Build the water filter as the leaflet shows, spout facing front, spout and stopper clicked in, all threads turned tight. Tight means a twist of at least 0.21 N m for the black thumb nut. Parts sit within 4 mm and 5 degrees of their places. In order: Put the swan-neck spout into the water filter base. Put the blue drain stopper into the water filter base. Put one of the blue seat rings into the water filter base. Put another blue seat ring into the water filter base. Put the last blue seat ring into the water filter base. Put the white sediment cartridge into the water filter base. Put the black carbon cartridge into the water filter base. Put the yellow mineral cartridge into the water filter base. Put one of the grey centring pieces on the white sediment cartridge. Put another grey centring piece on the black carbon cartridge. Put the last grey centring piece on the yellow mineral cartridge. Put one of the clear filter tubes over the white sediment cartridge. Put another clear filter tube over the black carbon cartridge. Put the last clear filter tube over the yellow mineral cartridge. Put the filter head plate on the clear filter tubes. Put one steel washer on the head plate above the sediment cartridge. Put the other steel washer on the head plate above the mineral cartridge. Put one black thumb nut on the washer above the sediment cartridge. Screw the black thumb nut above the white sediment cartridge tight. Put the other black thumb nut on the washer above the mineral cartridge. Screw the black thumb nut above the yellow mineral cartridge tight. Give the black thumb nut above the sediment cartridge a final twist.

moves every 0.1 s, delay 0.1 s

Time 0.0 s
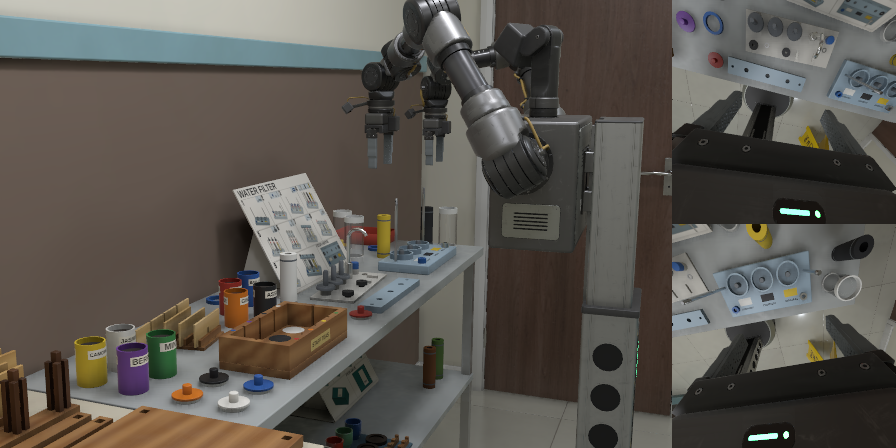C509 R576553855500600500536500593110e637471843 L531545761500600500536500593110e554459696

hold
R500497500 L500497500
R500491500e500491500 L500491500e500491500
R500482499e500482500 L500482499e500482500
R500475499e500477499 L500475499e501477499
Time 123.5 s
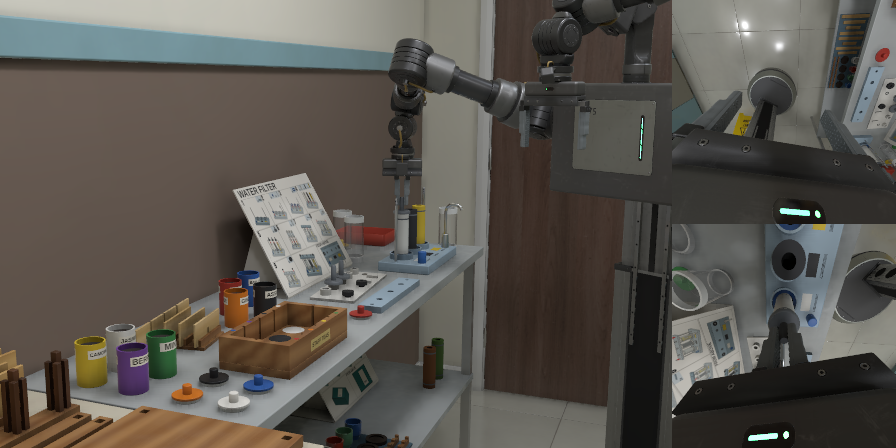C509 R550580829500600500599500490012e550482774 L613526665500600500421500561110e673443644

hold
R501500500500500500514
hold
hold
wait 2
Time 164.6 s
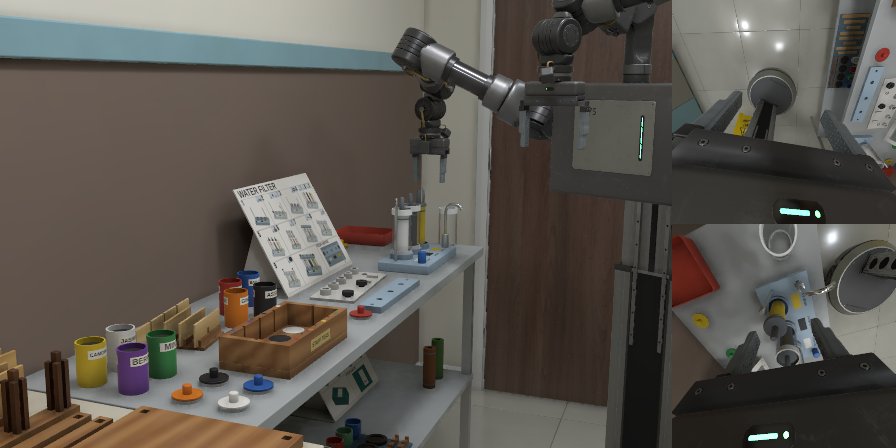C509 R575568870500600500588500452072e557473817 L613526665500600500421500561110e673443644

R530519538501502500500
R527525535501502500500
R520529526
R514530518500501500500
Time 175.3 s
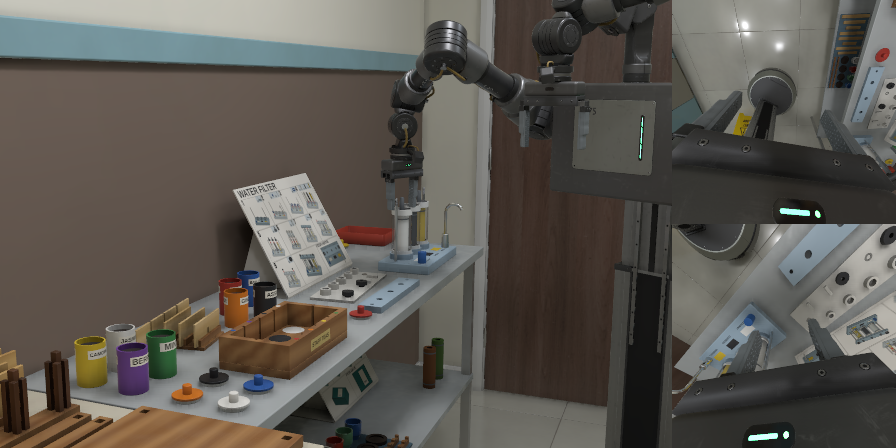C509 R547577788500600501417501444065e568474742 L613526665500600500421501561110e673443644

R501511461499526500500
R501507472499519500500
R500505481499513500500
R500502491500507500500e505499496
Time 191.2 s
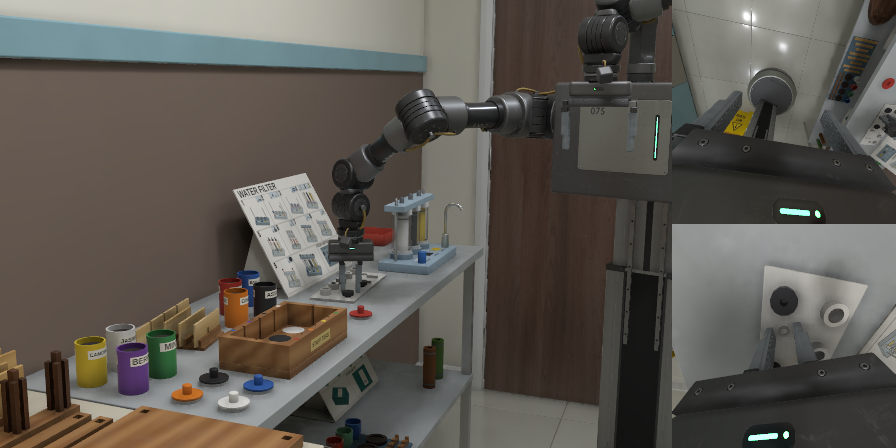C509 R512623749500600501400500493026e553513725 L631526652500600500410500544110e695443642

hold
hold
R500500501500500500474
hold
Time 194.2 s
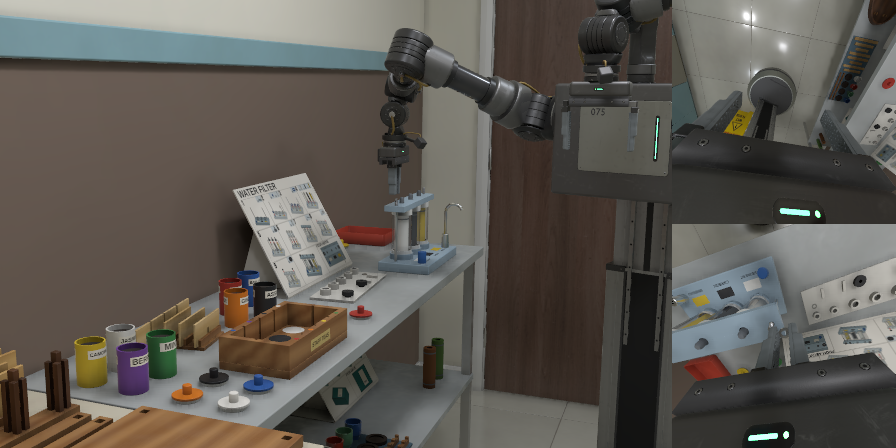C509 R544570814500600499460499408014e547477757 L632526652500600500410500544110e695443642

R503506505501498500500
hold
hold
hold
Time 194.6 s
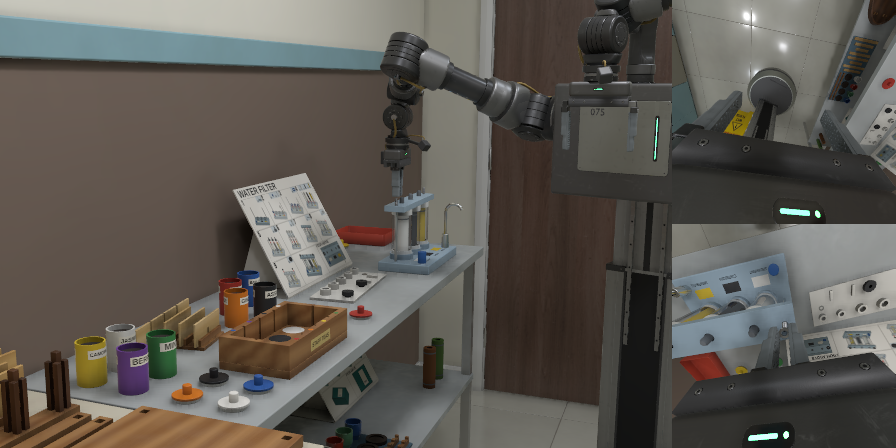C509 R546572817500600500464500407014e545478761 L631527651500600500410500544110e695443642

hold
R500501500
R499502500
R499504500
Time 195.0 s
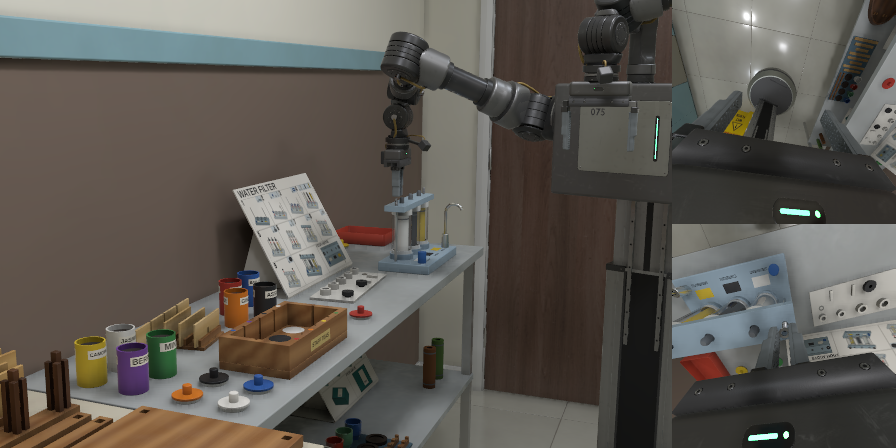C509 R546572817500600500464500407014e545478760 L632526652500600500410500544110e695443642

R500505500
R501505500
R501505500
R500506500
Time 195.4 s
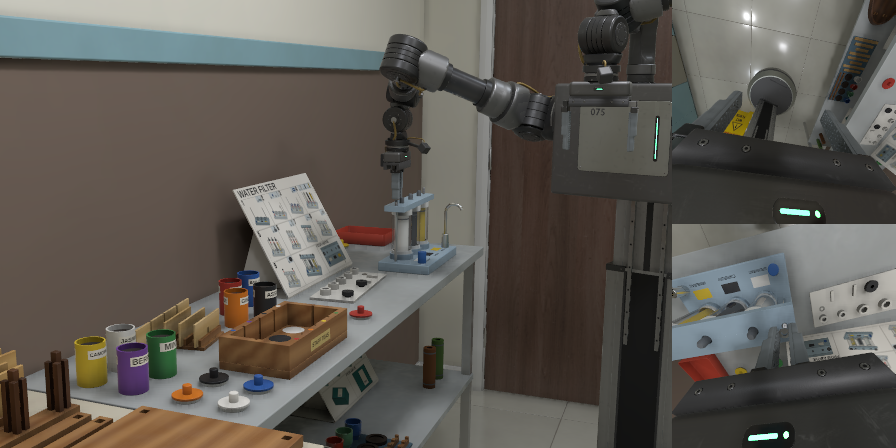C509 R546574817500600500464500407014e545480761 L632526652500600500410500544110e695443642

R499506500
R500506500
R500506500
R500506500
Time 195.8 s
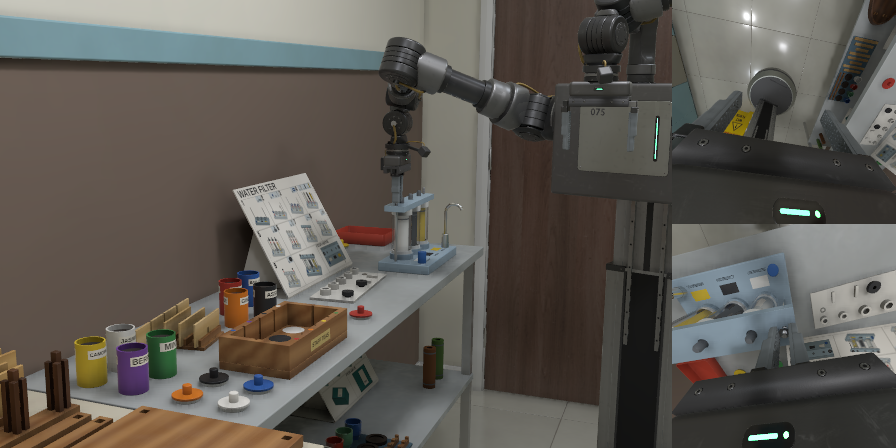C509 R546576817500600500464500407014e544482761 L632526652500600500410500544110e695443642

R500505500
hold
hold
R500500500500500500510
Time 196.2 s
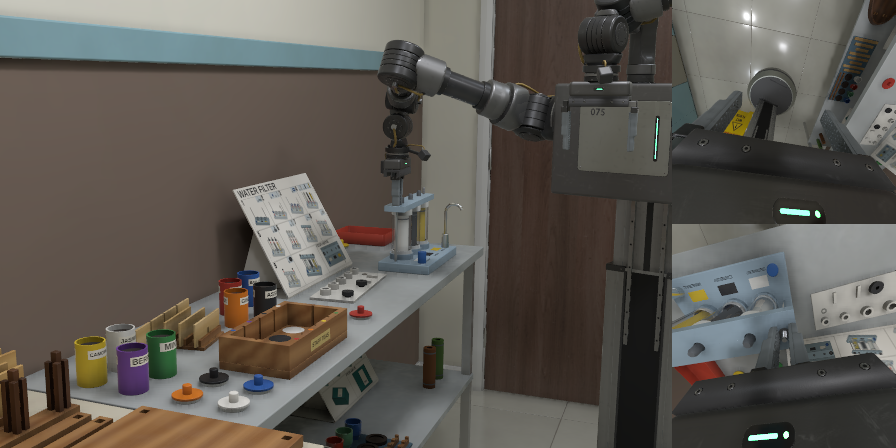C509 R546578817500600500464500407014e543483761 L632526652500600500410500544110e695443642

hold
hold
hold
hold
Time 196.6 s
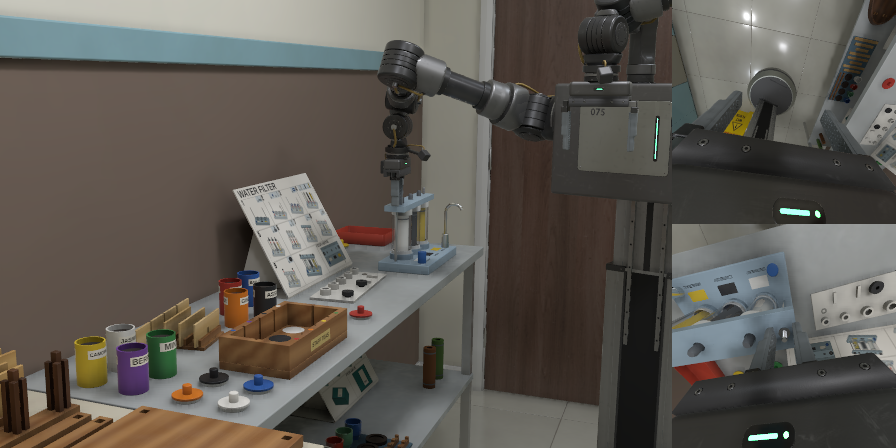C509 R546578817500600500464500407024e543483761 L632526652500600500410500544110e695443642

hold
hold
R500493500
R499484499
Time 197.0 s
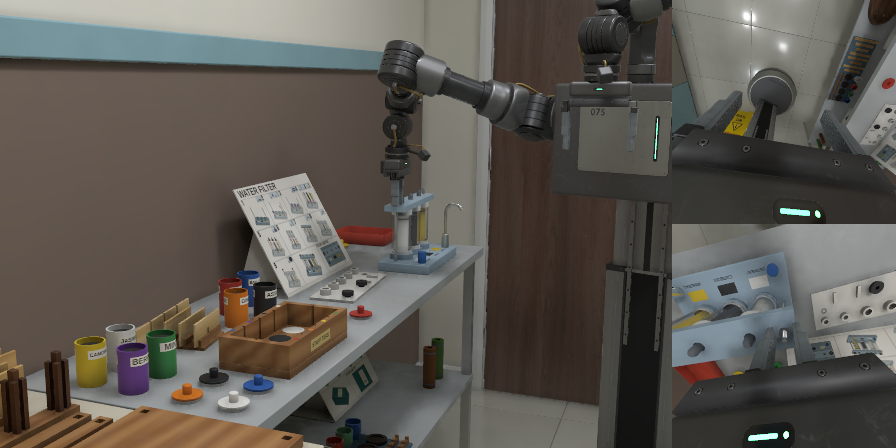C509 R546578817500600500464500407024e543483761 L632526652500600500410500544110e695443642

R495475496
R489473490500501500503
R476488480500502500500
R466508471500503500500
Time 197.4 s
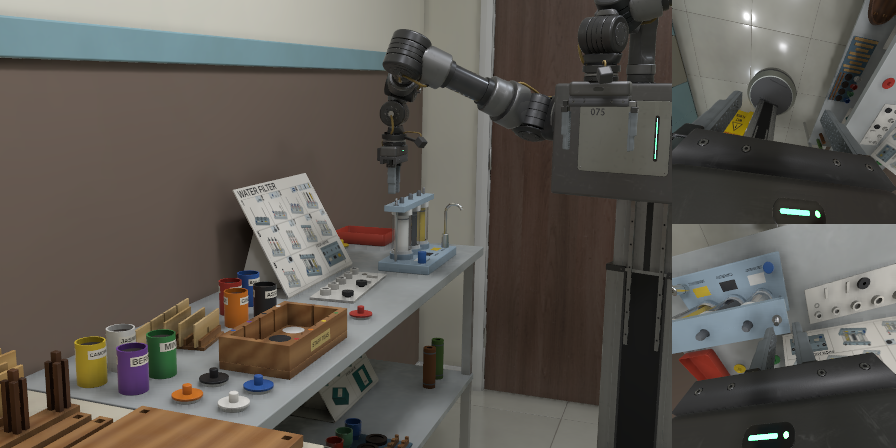C509 R542568814500600500463500407024e547477758 L632526652500600500410500544110e695443642

R464527470500503500500
R469538475500502500500
R476546481500502500500
R482550485500503501500
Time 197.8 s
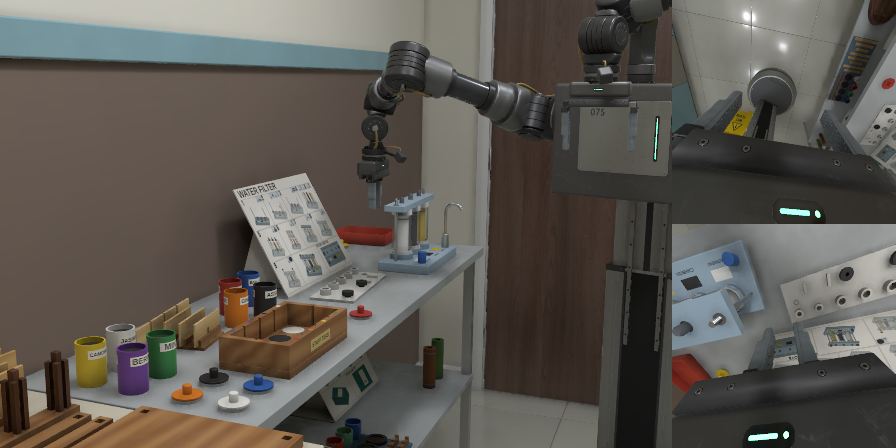C509 R528581802501600500460500408027e546484750 L631527651500600500410500544110e695443642

R488552490500503501500e490536502
R492554493500502501500
R496551496
R498543499500501501500
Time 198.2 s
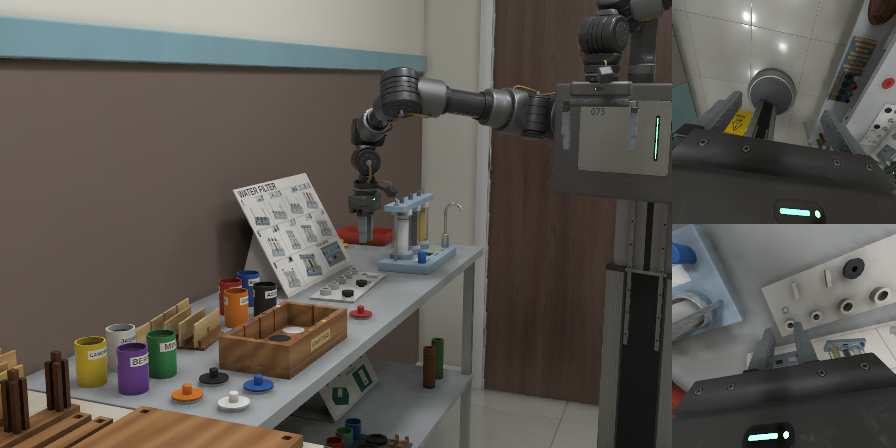C509 R523603798501600500457500410027e542500749 L632526652500600500410500544110e695443642

R500532501
R501521501
R501510500
R501503500
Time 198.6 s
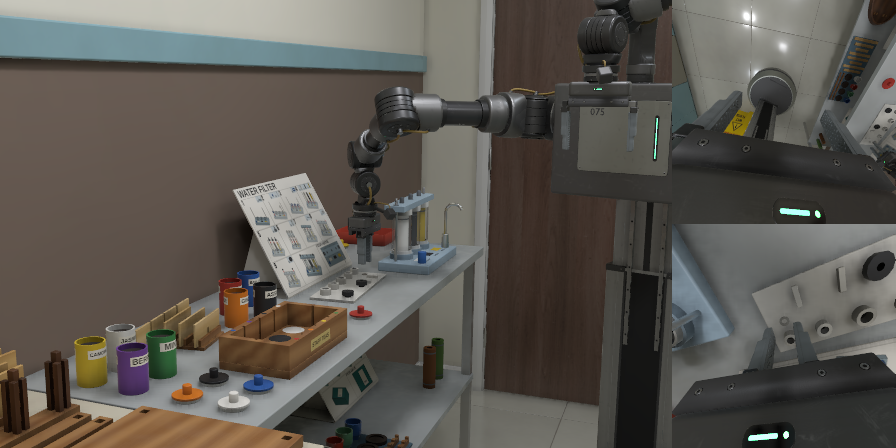C509 R523616798500600500456500410027e540511750 L631526652500600500410500544110e695443642

hold
hold
R500505500
R499512499
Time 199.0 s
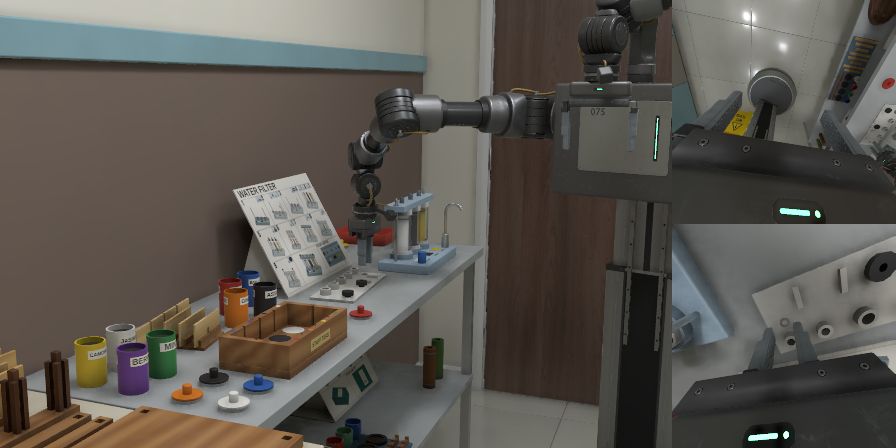C509 R523616798500600500456500410027e540512750 L632526651500600500410500544110e695443642

R499516499
R500516500
R501511500
R500505500
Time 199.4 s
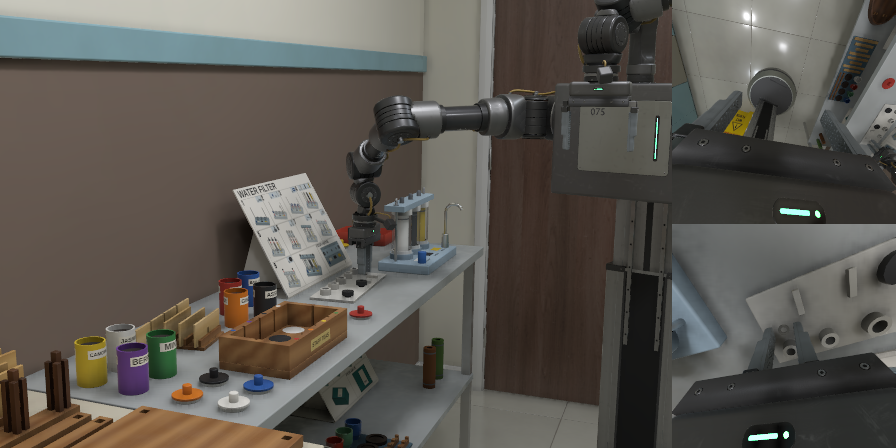C509 R523623798500600500456500410027e540517751 L631526652500600500410500544110e695443642

hold
hold
hold
R500500500500500500473
hold
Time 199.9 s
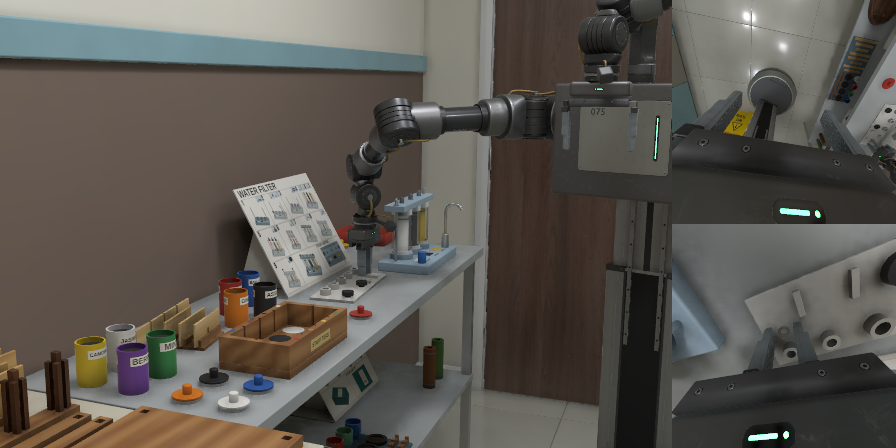C509 R523623798500600500456500410027e540518751 L632526651500600500410500544110e695443642

hold
hold
hold
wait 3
R500494500
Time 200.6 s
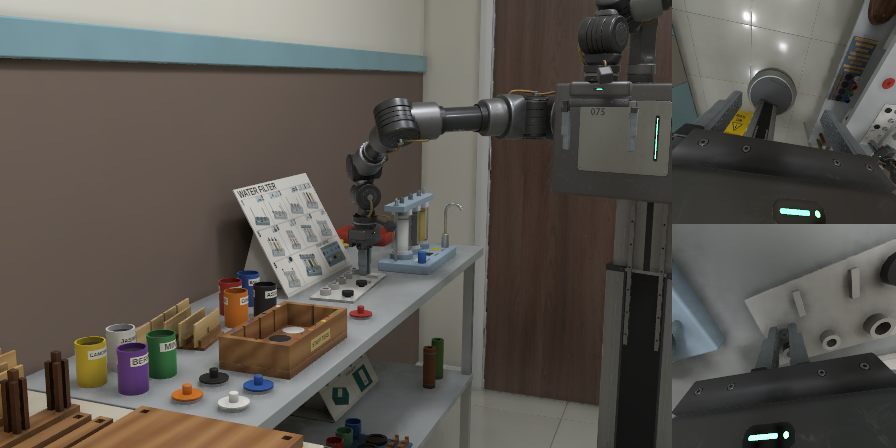C509 R523623798500600500456500410014e540518751 L632526652500600500410500544110e695443642

R500485500
R500474500
R501465500
R501456500
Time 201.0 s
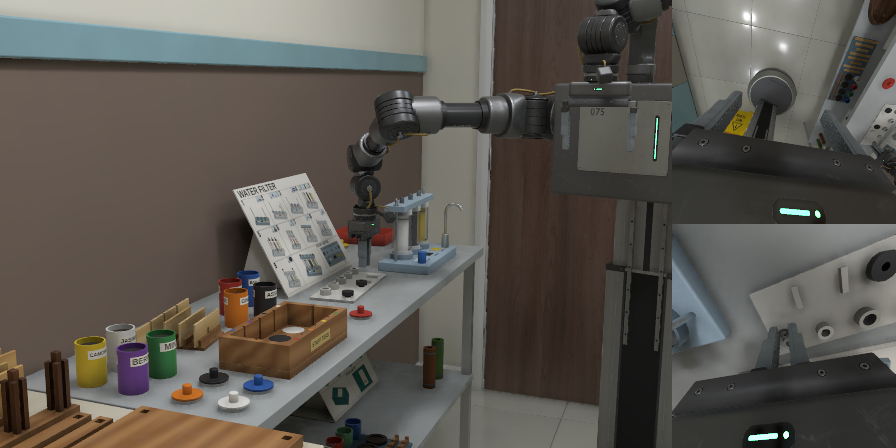C509 R522615798499600500456500410014e540513750 L631526652500600500410501544110e695443642

R501449501
R503447504
R505448508
R510452517e506463511
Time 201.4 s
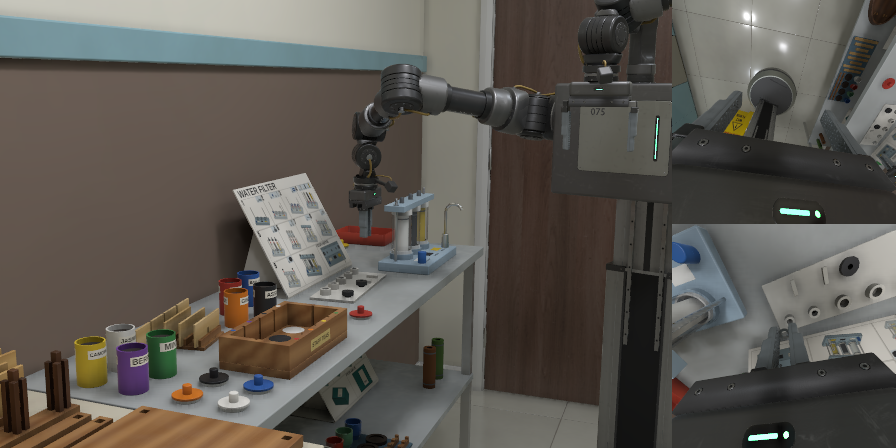C509 R523594799499600500456500410014e543498748 L632527651500600500410500544110e695443642

R515457525
R520462532
R522467536
R524472539
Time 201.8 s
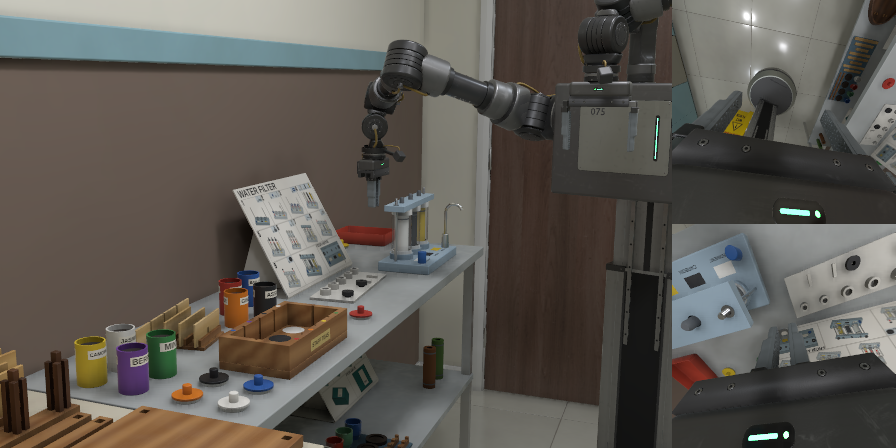C509 R530576810499600500456500410014e545484754 L632526652500600500410500544110e695443642

R525476541500500499500
R526479542
R527482543e502486539
R528485544e507479543
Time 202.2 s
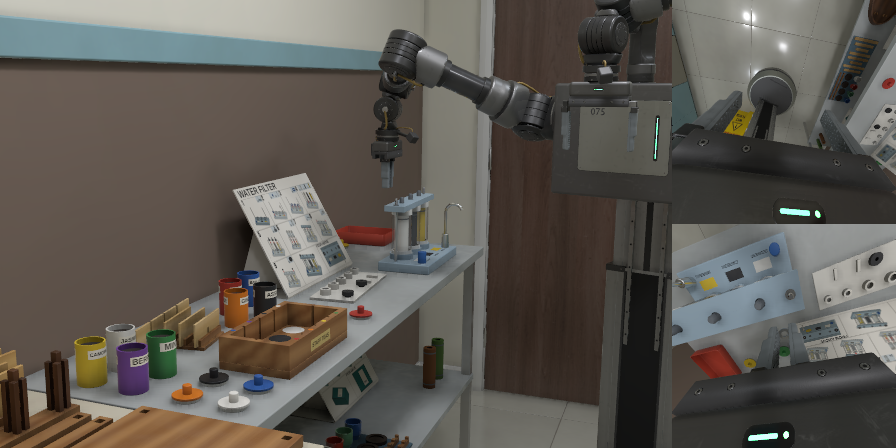C509 R541566827500600500456500410014e545477768 L632527651500600500410500544110e695443642

R528488545e508482545
R528491545e506492544
R528493546
R527497545
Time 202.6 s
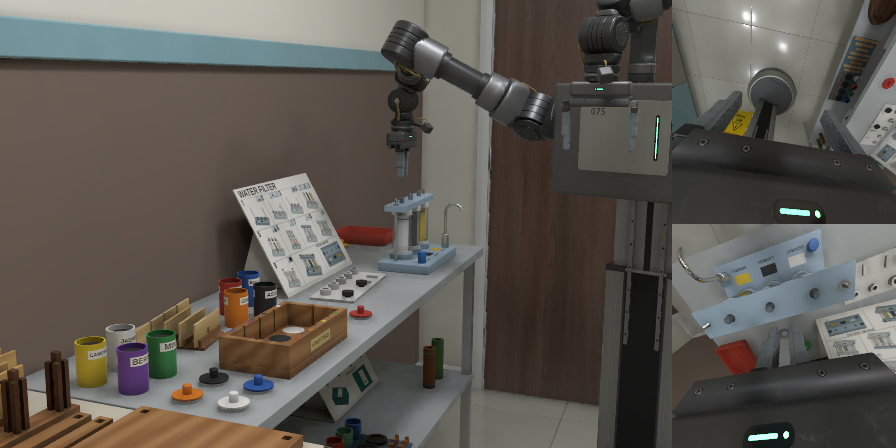C509 R553561847500600500456500410014e547470787 L632526652500600500410500544110e695443642

R528500546
R528505545
R528510544
R523516537
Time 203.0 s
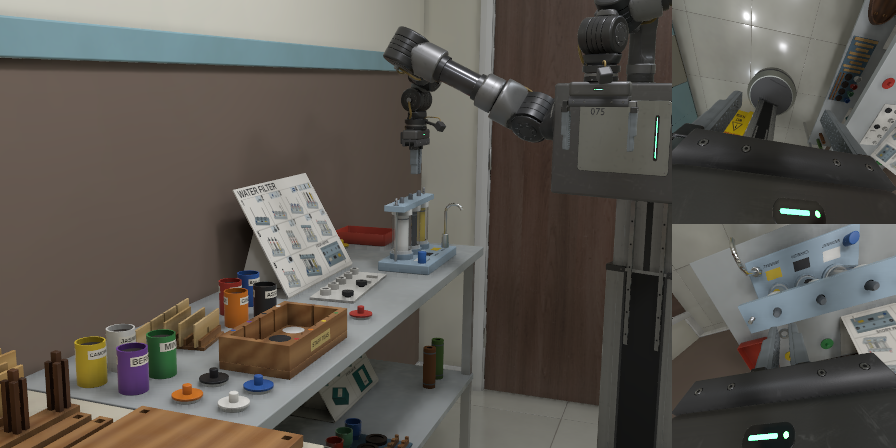C509 R564562866500600499456500410014e550472807 L632526652500600500410500544110e695443642

R517521528
R510520516
R504516507
R501509501
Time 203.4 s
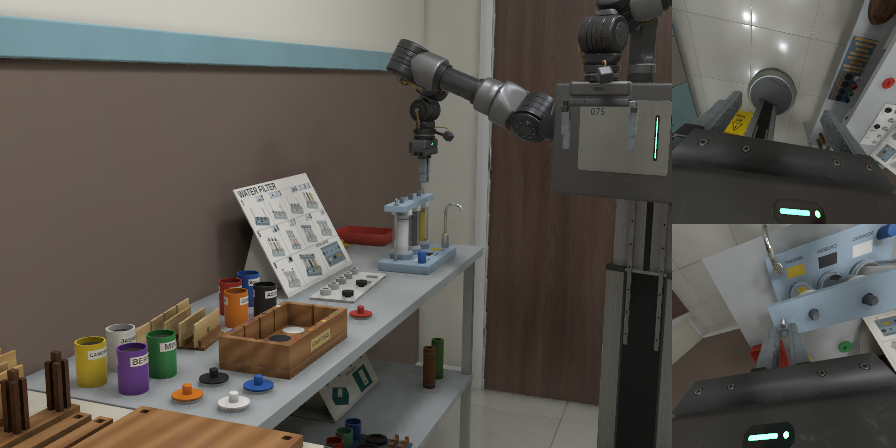C509 R571570877500600500456500410014e553479821 L632526652500600500410500544110e695443642

hold
hold
hold
R501500500
R501501500
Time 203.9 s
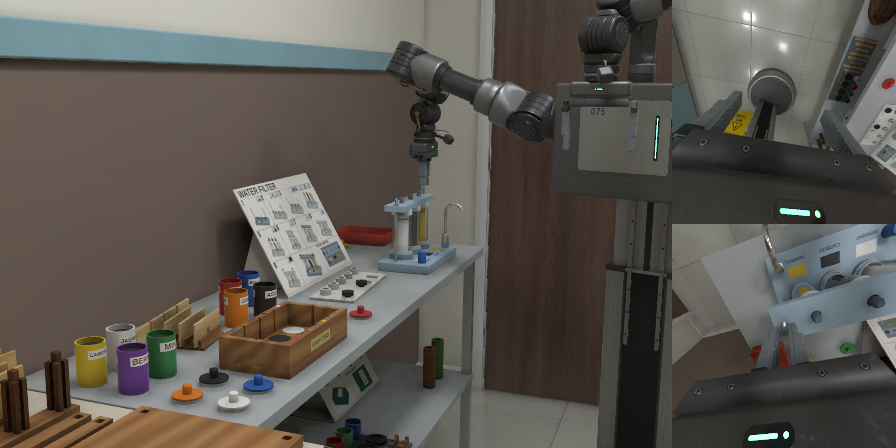C509 R571572877500600500456500410014e553481822 L632526651500600500410500544110e695443642

R501502500
R501503500
R501505500
R500506500
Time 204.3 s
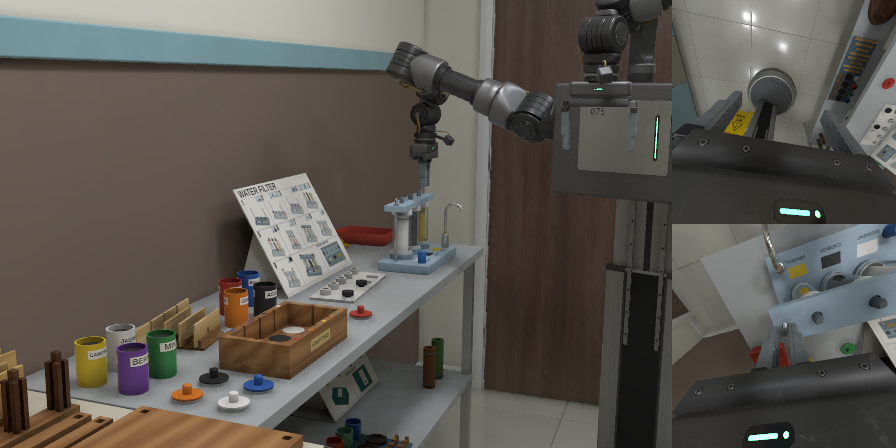C509 R571572877500600500456500410014e553481822 L632526652500600500410500544110e695443642

R500506500
R500506500
R500506500
R500505500
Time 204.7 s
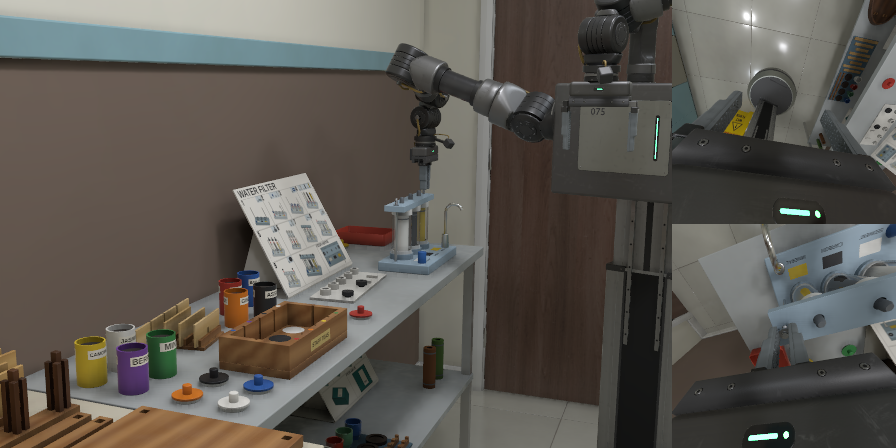C509 R571575877500600500456500410014e553483823 L632526652500600500410500544110e695443642

R500505500
R500505500
R500505500
hold
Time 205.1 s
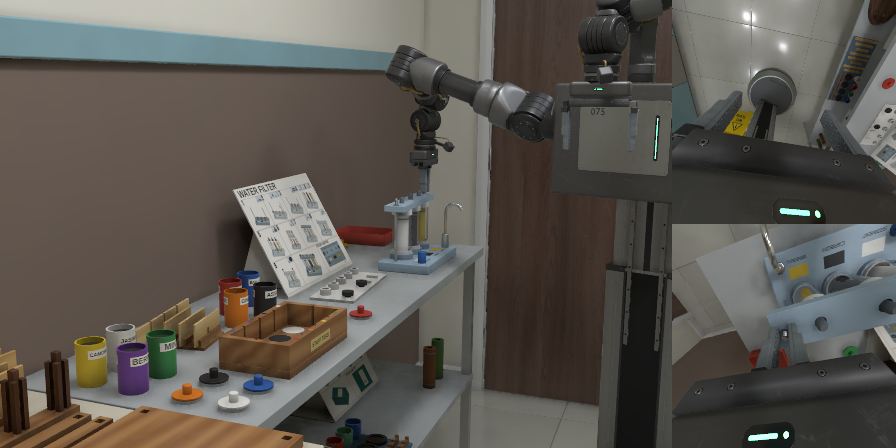C509 R571577877500600500456500410014e552484823 L632526651500600500410500544110e695443642

hold
hold
R500500500500500500510
hold
hold
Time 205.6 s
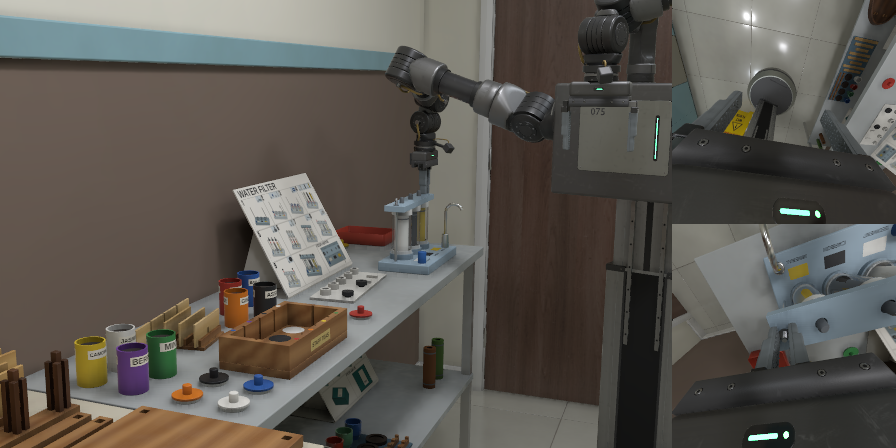C509 R571578877500600500456500410014e552484823 L632526652500600500410500544110e695443642

hold
hold
hold
R501492500
R500484499
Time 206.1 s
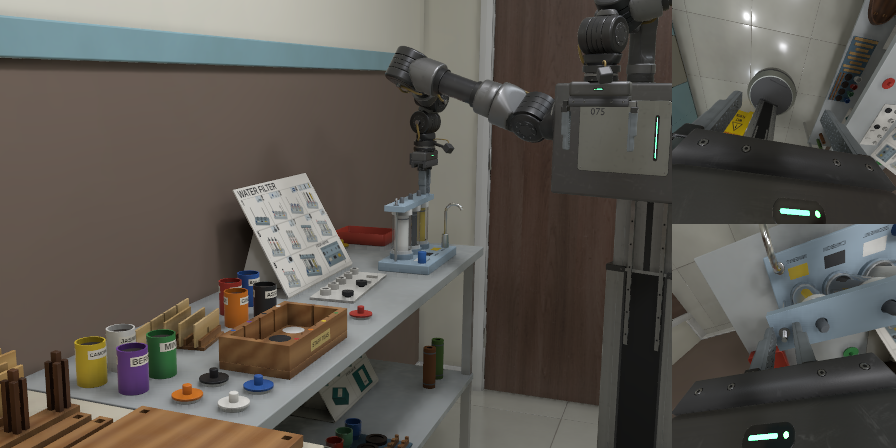C509 R571578877500600500456500410024e552484823 L632526652500600500410500544110e695443642

R499473496500499500500
R497464492500497500516
R490463478500492500500e503466472
R484469464500488500500e501465460
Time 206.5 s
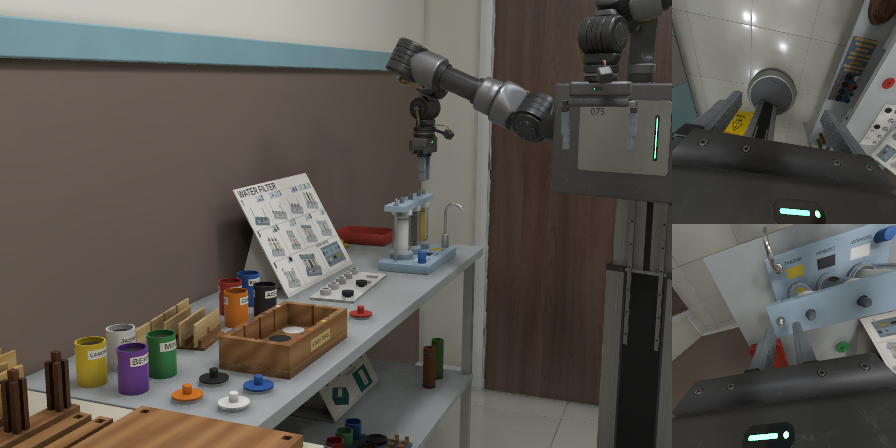C509 R570566874500600500459500409032e553479819 L631526652500600500410501544110e695443642

R480479454500486500500
R478489451500485500500
R476498450499485500500
R476504449499485499500
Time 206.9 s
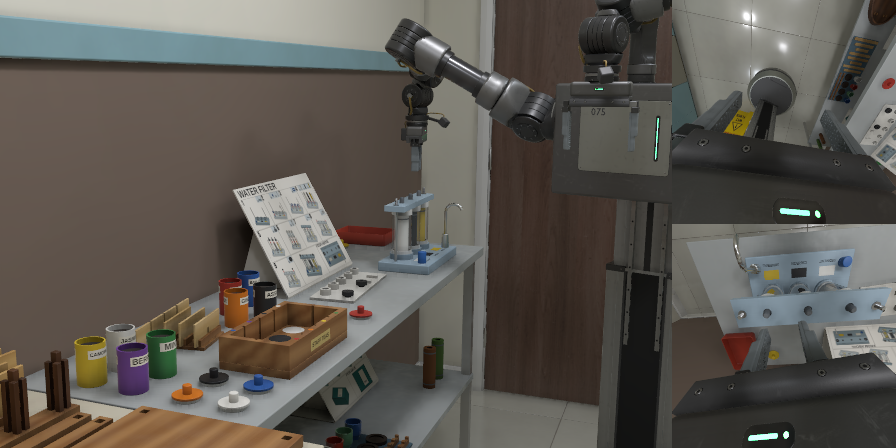C509 R561558855499600501479500402040e551468800 L632527651500600500410500544110e695443642

R477507450500485499500
R477510450500485500500
R477512450499485501500
R477514450499485500500
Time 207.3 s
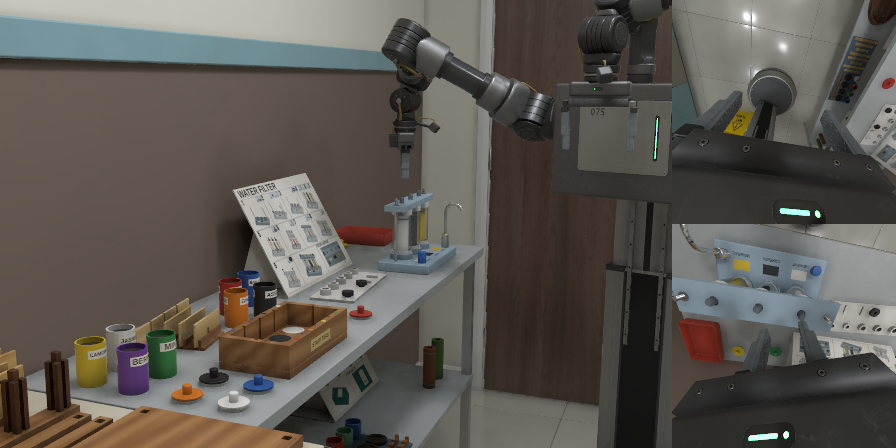C509 R551562833500600501501501400040e548469778 L632526652500600500410500544110e695443642

R477517451499485500500
R478519452500485500500
R478520453500485501500
R479521453499485501500
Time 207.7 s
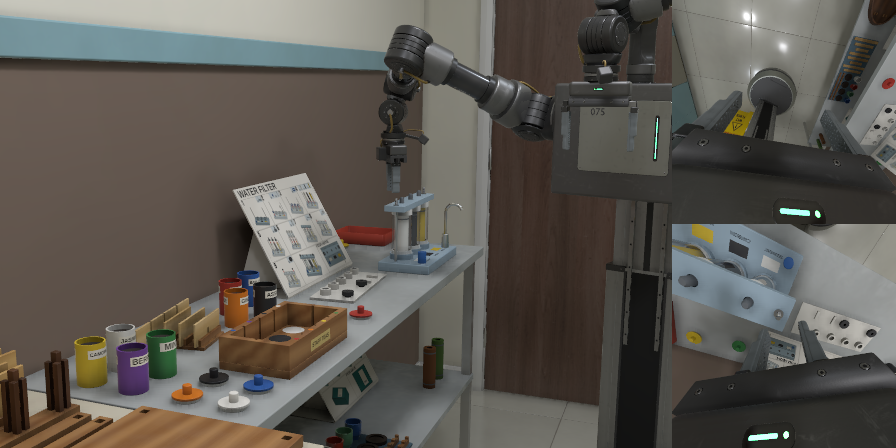C509 R541569812500600500524500403040e548475758 L631526652500600500410501544110e695443642

R479524454499485500500
R480525455500485500500e506518467
R479528456500485500500
R480529457500485501500
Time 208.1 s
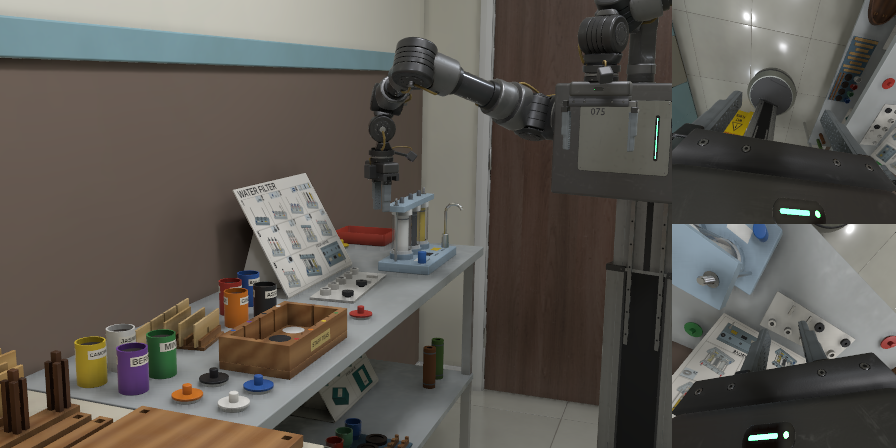C509 R533580793500600500545500411040e550483742 L632526652500600500410500544110e695443642

R481532459500485501500
R482535460499485500500
R483538463499485500500
R484541467500486501500
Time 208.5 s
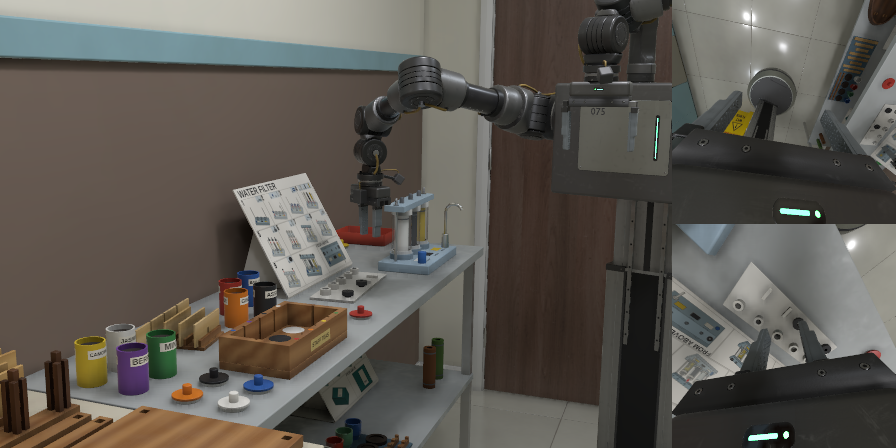C509 R525594775501600500564499423040e552494731 L632526651500600500410500544110e695443642

R488541475500488501500
R492538483499491501500
R495529491499495501500
R498521497
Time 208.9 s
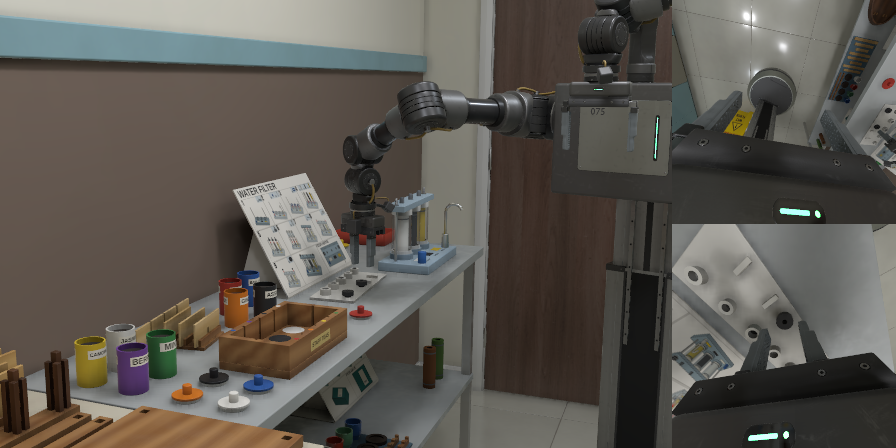C509 R520611765500600500575499434040e553508725 L631527651500600500410500544110e695443642

R499510500
R500503500500500500500
hold
hold
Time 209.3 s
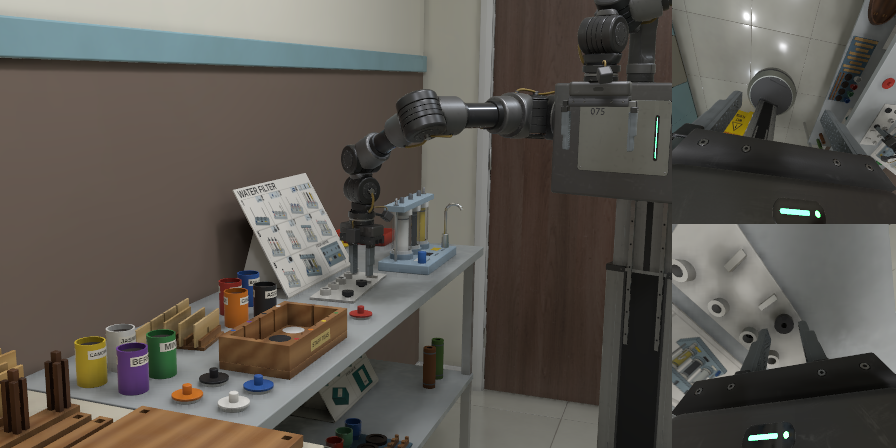C509 R519615765500600500576500435040e552513726 L632526652500600500410500544110e695443642

R501505500
R501511500
R500516500
R499516500
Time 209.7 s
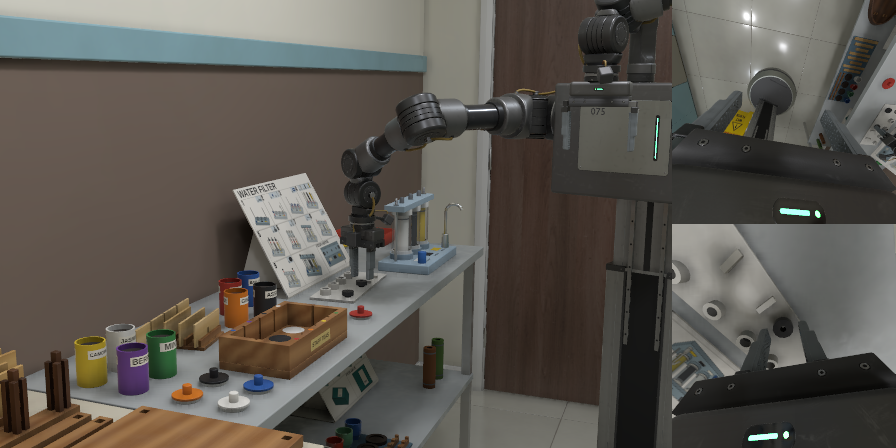C509 R520618765500600500576500435040e552515726 L632526652500600500410500544110e695443642

R500511500
R500505500
hold
hold
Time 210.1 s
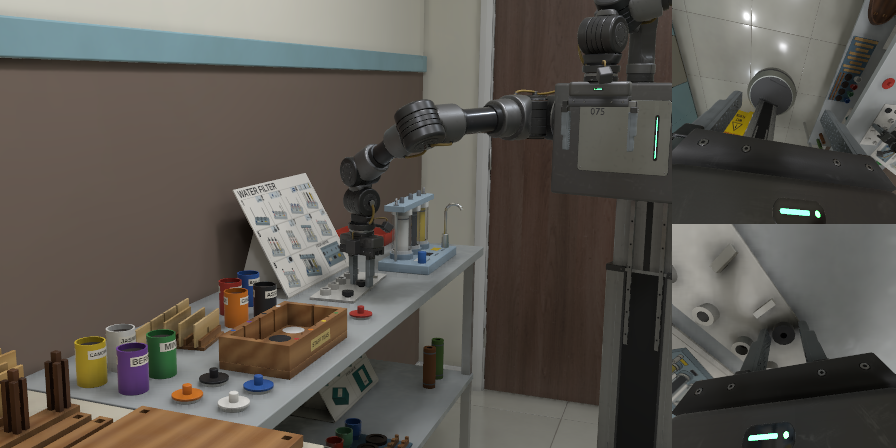C509 R520623765500600500576500435040e552518726 L631526652500600500410500544110e695443642

R501499500501500500460
hold
R500500500500500500500
hold
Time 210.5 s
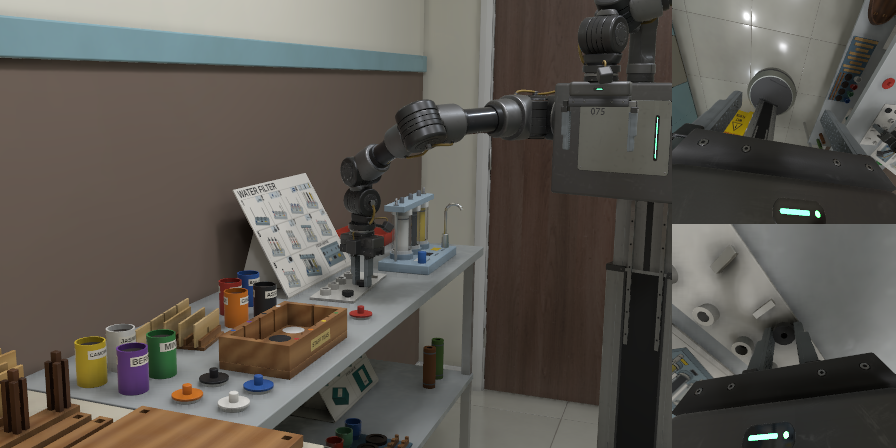C509 R520622764500600500576500435027e552519726 L632526651500600500410500544110e695443642

hold
hold
R500493500
R501485501500499500500
R503473505500493500500
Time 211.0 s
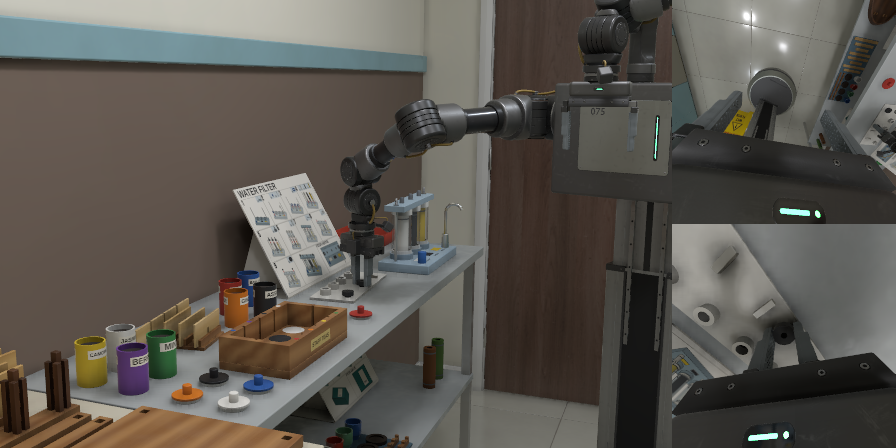C509 R520622765500600500576500434027e552518726 L631526652500600500410500544110e695443642

R505464510500487500500
R509458518500479500500
R513456525500473500500
R515456531500469499500e496467512
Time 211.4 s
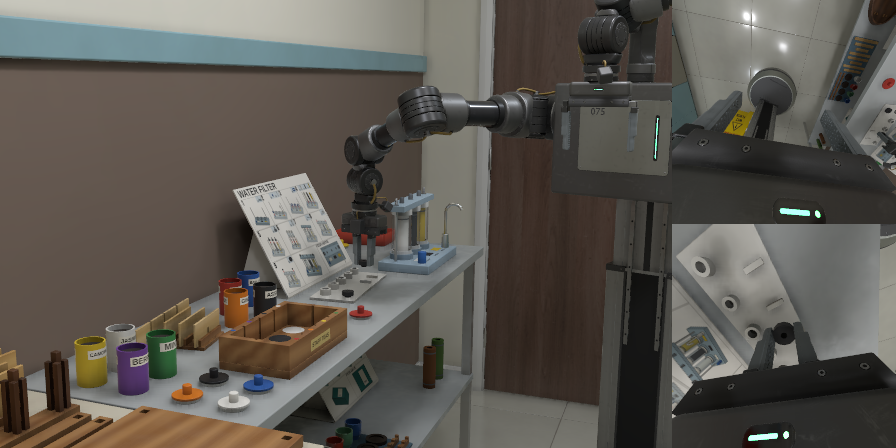C509 R522607769499600500586501450027e553509725 L632527651500600500410500544110e695443642

R517459534500469499500e494462520
R519461537500469499500e493467524
R519462539500469499500e494465526
R520464540500469499500e495463531
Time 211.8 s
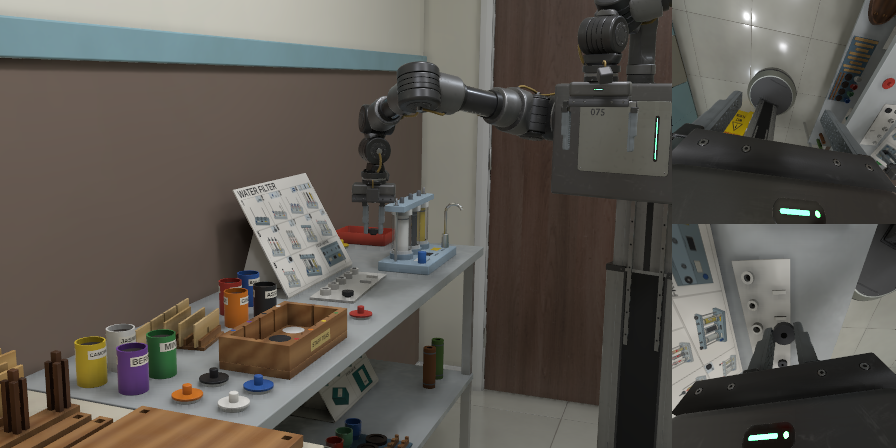C509 R529590783499600500600501493027e551495732 L632526652500600500410500544110e695443642

R521467541500469499500e495470531
R522469543501469499500e496475531
R521472543501469500500e495480533
R520479541500472500500
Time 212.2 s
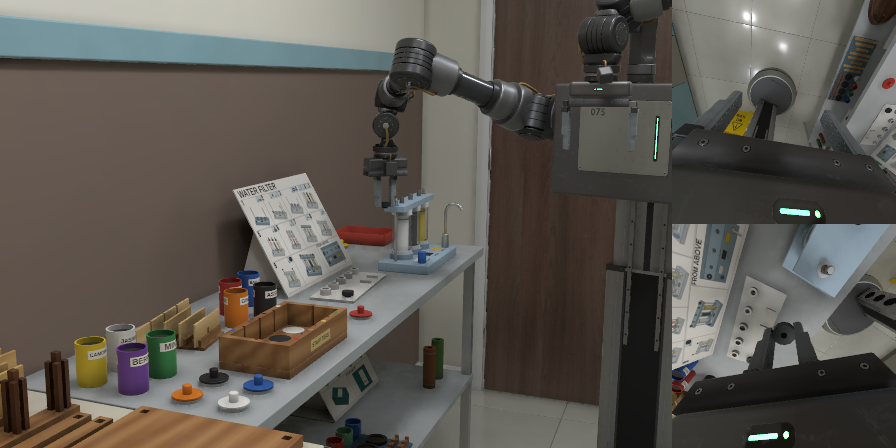C509 R537575800500600500592500538027e549481745 L632526652500600500410500544110e695443642

R518487537500476499500
R513498526500484499500
R507506515501491500500
R503506506501496500500
